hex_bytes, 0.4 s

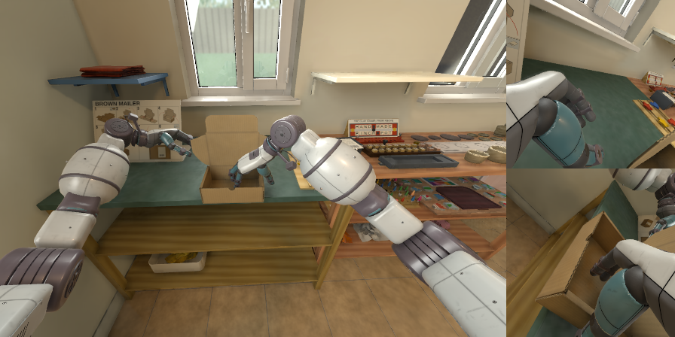R 1 402 533, 7 94 33, -100 7 2, 115, tips 21 -10 153, 30 124 155, 6 126 155. L -263 331 668, 83 53 -17, -19 -1 -98, 42, tips 21 -27 153, 30 -89 155, 6 -89 154. Base. Head -3 33. Camera 443, 0 54 84, 100 0 0

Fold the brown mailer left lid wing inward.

8677CE9428C07E67F207C8008008008008008008008008008017F9804800800800A67800800800800800800800800800800800800800800
